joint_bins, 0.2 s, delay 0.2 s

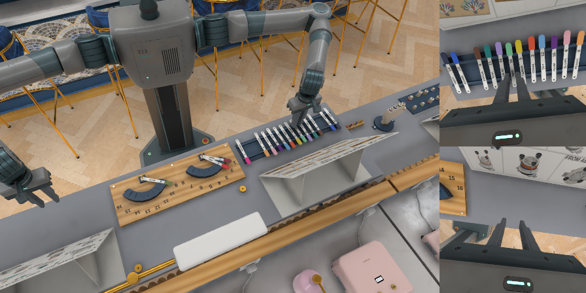R joints 113 71 -112 106 97 -88 25, 532 -480 114, 0 0 -100, 14 -99 0, 38. L joints 115 91 -120 123 87 -86 40, 402 517 37, 0 0 -100, 14 -99 0, 17. Torso joints 765. Base. Camera 1054 -22 1067, -51 15 -85, 27 96 1

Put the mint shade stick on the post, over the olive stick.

128 128 128 128 128 128 128 75 128 128 128 128 128 128 128 34 128 128 128 128
